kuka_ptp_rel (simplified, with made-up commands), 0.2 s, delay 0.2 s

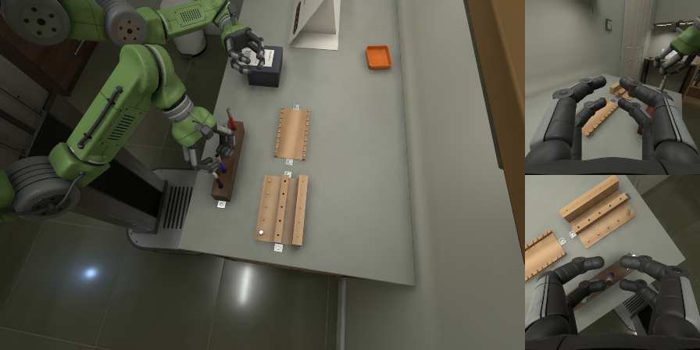R joints -44 -27 57 86 97 139 -72, 414 -44 165, 38 -30 -88, -62 -79 0, 19, tips 18 -18 131, 18 17 131, -18 17 130, -18 -17 131. L joints 45 -15 57 33 135 -132 34, 477 251 189, 49 -87 0, -87 -49 0, 18, tips 18 17 147, 18 -17 147, -18 -17 147, -18 17 146. Torso joints 778. Base. Camera 561 -295 716, -7 37 -93, 100 6 -5

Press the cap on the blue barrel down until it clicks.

R: PTP_REL {A1 0.03, A2 0.00, A3 -1.23, A4 0.56, A5 0.91, A6 -1.08, A7 1.11}
R: GRIP(18.7)
L: PTP_REL {A1 -0.03, A2 0.14, A3 -0.10, A4 -0.08, A5 -0.05, A6 0.06, A7 -0.06}
L: GRIP(17.2)
